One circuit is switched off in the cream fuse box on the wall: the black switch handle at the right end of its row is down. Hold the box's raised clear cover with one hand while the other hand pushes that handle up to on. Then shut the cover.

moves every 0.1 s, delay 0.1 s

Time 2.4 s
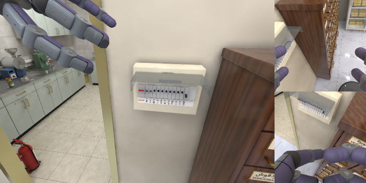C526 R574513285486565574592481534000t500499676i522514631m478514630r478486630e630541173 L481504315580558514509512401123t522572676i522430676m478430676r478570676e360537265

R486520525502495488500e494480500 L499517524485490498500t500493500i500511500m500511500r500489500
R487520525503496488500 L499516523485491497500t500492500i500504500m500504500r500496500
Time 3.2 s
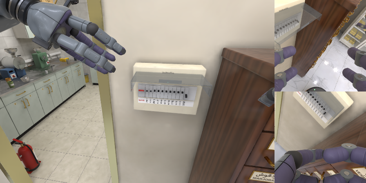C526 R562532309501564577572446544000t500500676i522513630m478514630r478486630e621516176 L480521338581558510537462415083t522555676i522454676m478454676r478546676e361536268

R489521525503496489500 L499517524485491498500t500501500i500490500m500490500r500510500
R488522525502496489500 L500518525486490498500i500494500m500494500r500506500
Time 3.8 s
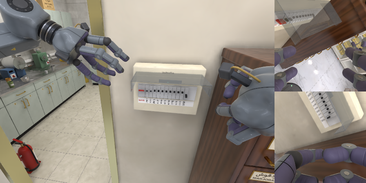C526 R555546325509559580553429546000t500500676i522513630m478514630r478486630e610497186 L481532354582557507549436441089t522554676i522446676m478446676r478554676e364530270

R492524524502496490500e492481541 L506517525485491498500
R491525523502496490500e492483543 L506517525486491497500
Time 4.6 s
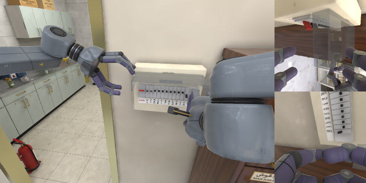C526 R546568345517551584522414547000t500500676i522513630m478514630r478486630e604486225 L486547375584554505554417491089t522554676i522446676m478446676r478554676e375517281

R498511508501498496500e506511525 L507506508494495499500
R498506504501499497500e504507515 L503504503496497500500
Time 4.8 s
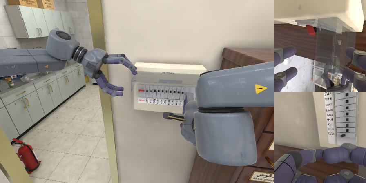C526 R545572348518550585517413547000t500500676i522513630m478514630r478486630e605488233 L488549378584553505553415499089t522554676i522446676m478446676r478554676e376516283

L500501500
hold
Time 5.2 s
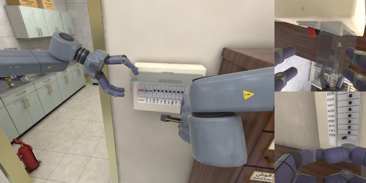C526 R544573349519548585514413546000t500500676i522513630m478514630r478486630e606490237 L489550379584553505553416504089t522554676i522446676m478446676r478554676e377515284

L513500498t500491500i500509500m500509500r500491500
L524500496t500488500i500512500m500512500r500488500
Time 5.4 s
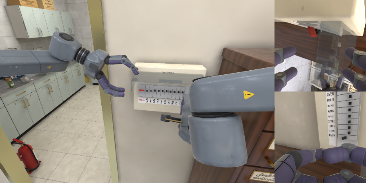C526 R544573349519548585514412546000t500500676i522513630m478514630r478486630e606490237 L489550379584553505553415504089t522554676i522446676m478446676r478554676e378515284

L526501495t500488500i500512500m500512500r500488500
L522500495t500488500i500512500m500512500r500488500
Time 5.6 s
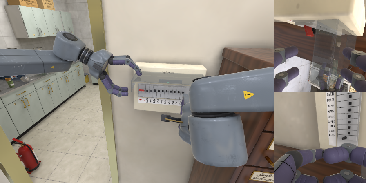C526 R544573349519548585514413546000t500500676i522513630m478514630r478486630e606490237 L494550378584554505553416504076t522547676i522452676m478452676r478548676e379514285

R500500499 L516499496500501499500t500488500i500512500m500512500r500488500
L510500497t500488500i500512500m500512500r500488500
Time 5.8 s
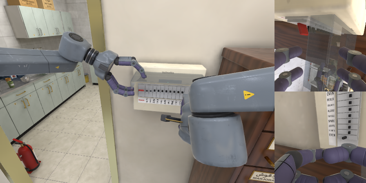C526 R544573349519548585514413546000t500500676i522513630m478514630r478486630e606489237 L498550377584554505554416504063t522541676i522459676m478459676r478541676e380512287

L504501499t500499500i500502500m500502500r500498500
Lt500497499i500508498m500507498r500495498
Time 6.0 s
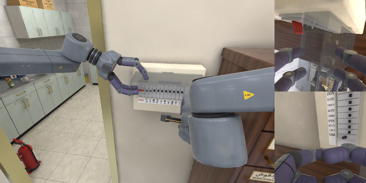C526 R544573349519548585514413546000t500500676i522513630m478514630r478486630e606490237 L501550377585553504553415503051t522534676i522464676m478465676r478534676e381512288

Lt500496498i500509497m500508497r500494497
Lt500490498i500513497m500512497r500488497
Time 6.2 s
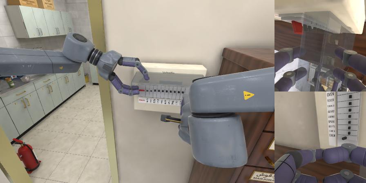C526 R544573349519548585514412546000t500500676i522513630m478514630r478486630e606489237 L502550377585553504553415503051t522535676i522464676m478465676r478535676e382512288

Lt500489498i500513497m500511498r500488498
Lt500489498i500514497m500512498r500487498
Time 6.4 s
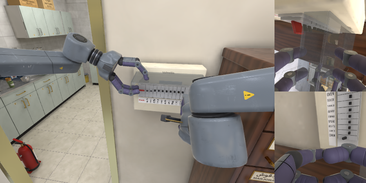C526 R544573349519548585514413546000t500500676i522513630m478514630r478486630e606489237 L501550377585552504552415503049t522534675i522466675m478467675r478533675e381512288

R504501504503500499500e502502505 L501497501496500502500t500489498i500516497m500513498r500487498
R511504512508501498500e504506513 L501491504488500504500t500488497i500517496m500514497r500486497
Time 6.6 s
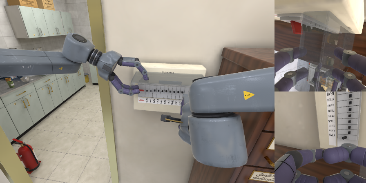C526 R544573349519548585514413546000t500500676i522513630m478514630r478486630e606489237 L501550377585552504552415503048t522533676i522466675m478468675r478532675e381513288

R515507524513501497500e506513526 L502490504487500504500t500487497i500518496m500514497r500484496
R514507536515500497500e509523538
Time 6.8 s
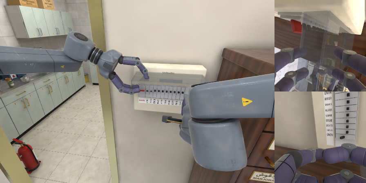C526 R547574352520543588513410541000t500500676i522513630m478514630r478486630e607491240 L502549378585553500553416510047t522533676i522467676m478469675r478533676e385510290

R510506543515500497500e511530543 Li500519495m500514496r500483495
R509506544515500497500e510534542
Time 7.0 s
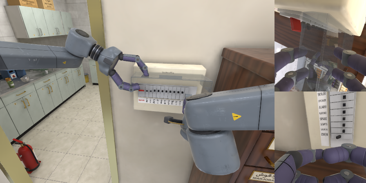C526 R549575360521533592511406531000t500500676i522513630m478514630r478486630e609496248 L501547378585553497553417515046t522532676i522467676m478469675r478532675e386509290

R508506539513500497500e508532534
R507504531509500498500e506525523
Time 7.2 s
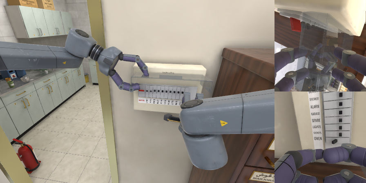C526 R552576370522522595509403521000t500500676i522513630m478514630r478486630e611503257 L502547378585553497553416515046t522532676i522467675m478470674r478532675e386509290

R506501523505500499500e504517514
R504499516e503509507
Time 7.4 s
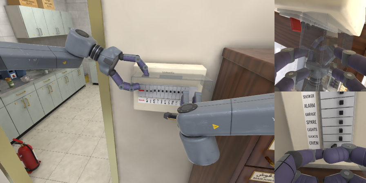C526 R553577377523516596507401514000t500500676i522513630m478514630r478486630e612509262 L502547378585553497553416515046t522532676i522467675m478470674r478532675e386509290

R502497510e503506503
R500495505e506506500
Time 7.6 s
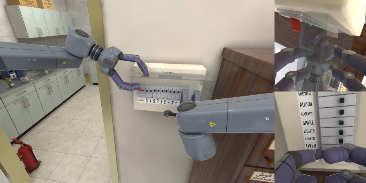C526 R554577381523514596507401513000t500500676i522513630m478514630r478486630e613511264 L502547378585553498553416515046t522532676i522467675m478470674r478531675e386509290

R500491502e509508497 Lt500487496m500512498r500484496
R501487501e510506494
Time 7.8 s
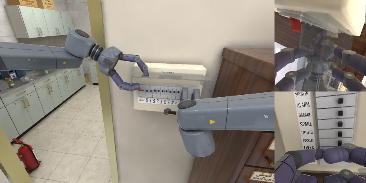C526 R554576382522514596507401513000t500500676i522513630m478514630r478486630e614512265 L502547378585553498552416515046t522532676i522467675m478470674r478532675e386509290

R501484500e507501493
R501481500
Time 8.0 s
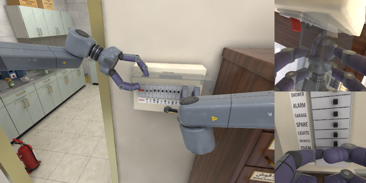C526 R554573382522514596507401513000t500498677i522513630m478514630r478486630e616514264 L502547378585553498552416515046t522532675i522467675m478470674r478531675e386509290

R501480501t500507497
R501479502t500509496
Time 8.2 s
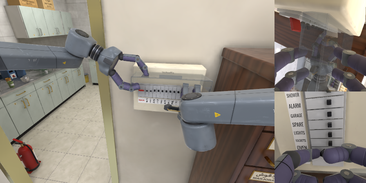C526 R554571382522515596507401514005t500489680i522513630m478514630r478486630e616513262 L502547378585553497553416515045t522532675i522467675m478470674r478531675e386509290

R501481502t501514495
Rt501519494
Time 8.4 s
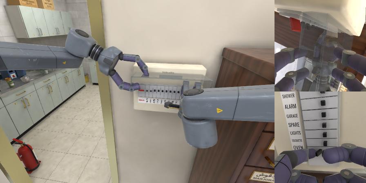C526 R554569382522516596507401514013t499481682i522513630m478514630r478486630e616512261 L502547378585553497553416515045t522532675i522467675m478470674r478531675e386509290

R501489501t502524493
Rt502521493
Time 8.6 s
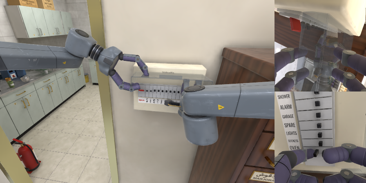C526 R554566382522515596507401514008t499486680i522513630m478514630r478486630e616511260 L502547378585553497553416515045t522532675i522467675m478470674r478531675e386509290

Rt502522492
Rt502523491
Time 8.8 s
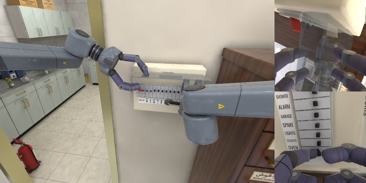C526 R554566382522515596507401514007t499487680i522513630m478514630r478486630e616511260 L502547378585553497553416515045t522532675i522467675m478470674r478531675e386509290

Rt502523490
Rt502525489
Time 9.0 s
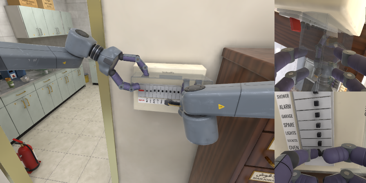C526 R554567382522515596507401514005t499489680i522513630m478514630r478486630e616511260 L502547378585553497553416515045t522532675i522467675m478470674r478531675e386509290

Rt502526488 L500501499
Rt503527488
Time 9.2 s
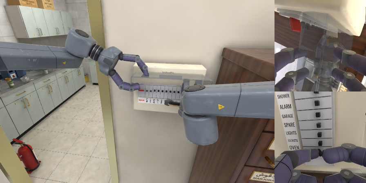C526 R554567382522516596507401514004t499490679i522513630m478514630r478486630e616511260 L502547378585553497553416515045t522532675i522467675m478470674r478531675e386509290

R501491501t503528487
Rt503529486
R500492500t502530485 L498501498t500491497i500514496m500510498r500488497
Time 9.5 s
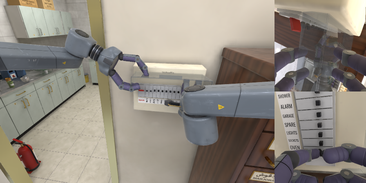C526 R554567382522516596507401515002t500491679i522513630m478514630r478486630e616512260 L502547378585553497553416515045t522532675i522467675m478470674r478531675e386509290

R499502494t502531485 L492503496501501503500t500497499i500505499m500503500r500496499
R497511485t502531484e503505502 L485506492502501503500t500501500i500499500m500499500r500501500
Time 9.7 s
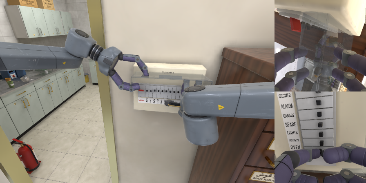C526 R554568382522516596507401515001t500493678i522513630m478514630r478486630e616512260 L501547378585553497553416515046t522532675i522467675m478470674r478532675e385509290

R493511469499500500500t502528484e507503494 L478510487504501503500t500501500i500497500m500498500r500501500
R488507455494500501500t502519487e508497484 L474512482506501503500t500499499i500495500m500497499r500500499e481508481
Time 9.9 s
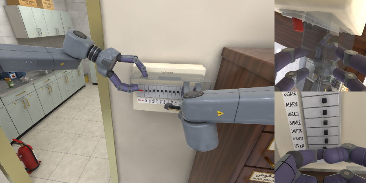C526 R553571379522515596507401513000t501510671i522513630m478514630r478486630e616513260 L499549376585553498553416513050t522537676i522468675m478469675r478535676e382511288

R485506449489500502500t499493505e509494478 L476516476507501502500t500498499i500495500m500498499r500501499e479512479
R484505449486500502500t498480512e509494477 L481522473506501501500t500504499i500488500m500490499r500510500e478518479
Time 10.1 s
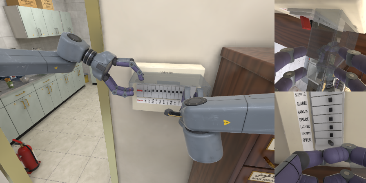C526 R552572370522518596508402517000t502526661i522513630m478514630r478486630e617512257 L495552374584554500554416509057t522542676i522466675m478464676r478537676e377513284

R488503455485500503500t498477513e509496477 L490532477506501501500t500514499i500481500m500480500r500520500
R493503463484500504500t499484508e508497479 L499541484506501501500t500518500i500480500m500479501r500520501
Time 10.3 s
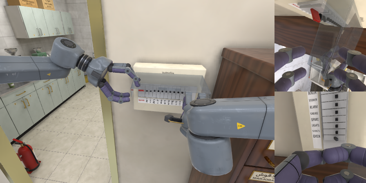C526 R550573360521528594509404526000t501517668i522513630m478514630r478486630e621511252 L492557369584554503554416504060t522541676i522462675m478463675r478538675e374518281

R497503473486500504500t499492504e506499484 L503547494506501501500t500512500i500486500
R498503482489500503500e504500490 L503548503506501501500
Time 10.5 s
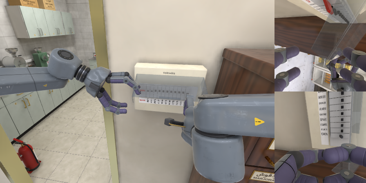C526 R548574351520538590512408537000t500504674i522513630m478514630r478486630e624510248 L491566365584554505554416500086t522554675i522449676m478448676r478552676e370523279

R497503490493500501500t500498501e502501496 L502545512506501501500
R497501497e500500499 L501540518506500500500
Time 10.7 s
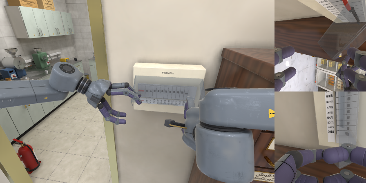C526 R546574346519546587514411544000t500501676i522513630m478514630r478486630e624510245 L491576365584554507555416495096t522558675i522443676m478443676r478557676e367528279

L501534522506500500500
L502526524506500500500
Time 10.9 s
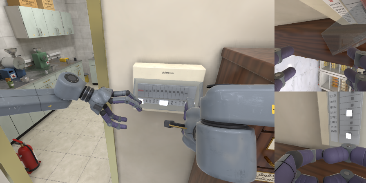C526 R546575345519548586514412546000t500500676i522513630m478514630r478486630e624510244 L492585369584554509555417491096t522558675i522442676m478442676r478557676e368531282

L504519523505500500500
L504513519504500500500
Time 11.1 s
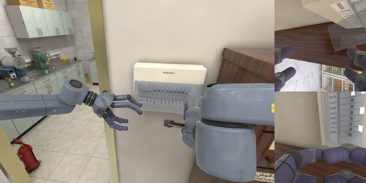C526 R546574345520548586514412546000t500500676i522513630m478514630r478486630e624510244 L492591374584553511555417487097t522558675i522442676m478442676r478557676e370533287

L503508514
L502505510501499500500
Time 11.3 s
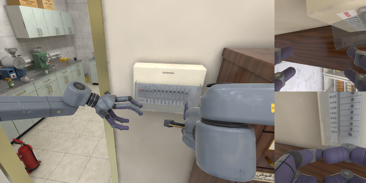C526 R546575345520548586514412546000t500500676i522513630m478514630r478486630e624510244 L493595378584553512555418485097t522558675i522442676m478442676r478557676e371533290

L501502510
L501501511t500500501
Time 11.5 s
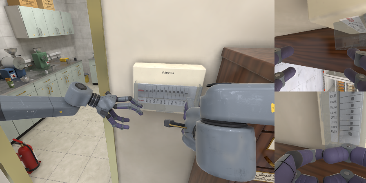C526 R546575345519548586514412546000t500500676i522513630m478514630r478486630e624510245 L493596381584553513554418484097t522559675i522442676m478442676r478557676e373533293

L502501513
L502500513
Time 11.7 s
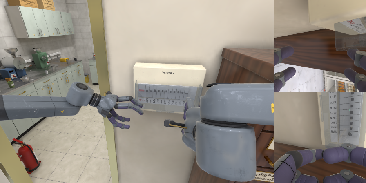C526 R546574346519548586514412546000t500500676i522513630m478514630r478486630e624510245 L494596383584553513554418483097t521558675i522442676m478442676r478557676e374533294

L502500512
hold
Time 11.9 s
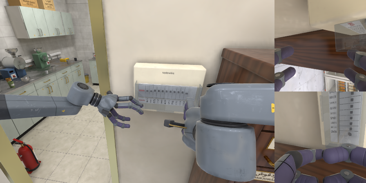C526 R546574346520548586514412546000t500500676i522513630m478514630r478486630e624510246 L494596384584553512554418482097t520558676i522442676m478442676r478557676e375534296

R502502504 Lt503500500
hold
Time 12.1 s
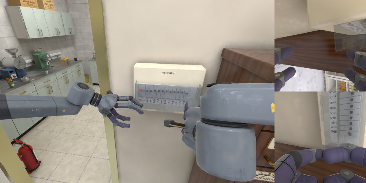C526 R546574346520548586514412546000t500500676i522513630m478514630r478486630e624510246 L494596384584552512554418481097t519558676i522442676m478442676r478557676e375534296

hold
Lt504500500
R502502505
R503503507
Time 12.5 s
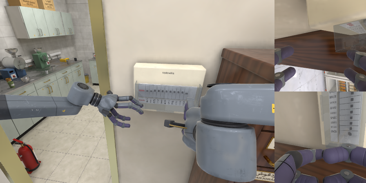C526 R546574346520548586514412546000t500500676i522513630m478514630r478486630e625510246 L494596384584552512554418481096t520558676i522442676m478442676r478557676e375534296

R503503508 Lt505500500
R503503507
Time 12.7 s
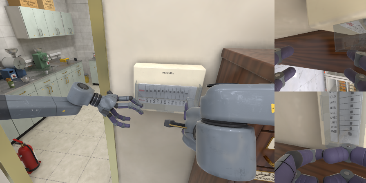C526 R547575346519548586514412546000t500500676i522513630m478514630r478486630e625510246 L494596384584552512554418480096t520558676i522442676m478442676r478557676e375534296

L502500511t505500500
Lt505500501
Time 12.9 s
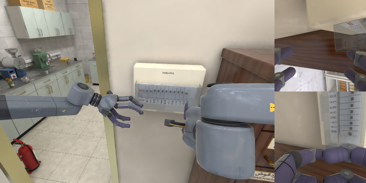C526 R547575347519548586514412546000t500500676i522513630m478514630r478486630e625510246 L494596384584552512554418480097t521558676i522442676m478442676r478557676e375534296

Lt505500501
L501500511t506505501i500496500m500496500r500504500
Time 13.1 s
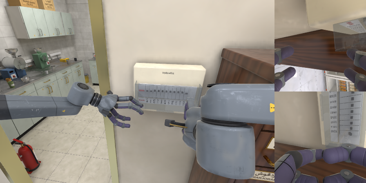C526 R547575347519548586514412546000t500500676i522513630m478514630r478486630e625511246 L494596384584552512554418480096t521557676i522442676m478442676r478557676e375534296

L500500504497498501500t506515500i500488500m500487500r500513500
L497499496497500501500t506525498i500480500m500480500r500521500
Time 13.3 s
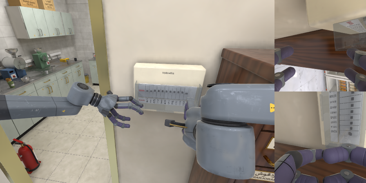C526 R547575347519548586514412546000t500500676i522513630m478514630r478486630e625510246 L494596384584552512554418480099t523558677i522440676m478441676r478559676e375534296

L491495486496502500500t505538495i500475500m500476500r500525500
L483491476497505500500t504524496i500481500m500481500r500519500
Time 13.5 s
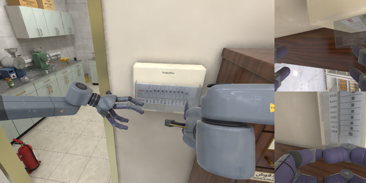C526 R547575346519548586514412546000t500500676i522513630m478514630r478486630e624510244 L492596381584553510554418480128t527575676i522428676m478427676r478573676e373534293

L475487474499507500500t497508500
L471484478499507500500t494498502r500503500
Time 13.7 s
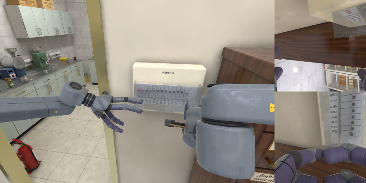C526 R547576346519548585514412546000t500500676i522513630m478514630r478486630e624510244 L488594375585553506553418479151t529593673i522414676m478414676r478586676e369536288

L475486486499506500500t494497502
L482491494499505501500t496497501
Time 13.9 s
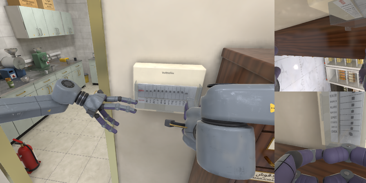C526 R547575347519548586514412546000t500500676i522513630m478514630r478486630e624510245 L482590372585552502551418476151t524591675i522413676m478412676r478588676e366540285

L492496500e500497498
L499499502
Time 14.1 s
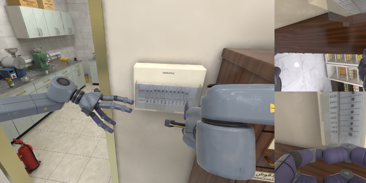C526 R547575346519548586514412546000t500500676i522513630m478514630r478486630e625510245 L479589371585553500551418475151t522589675i522413676m478412676r478588676e365542282

hold
R500499498
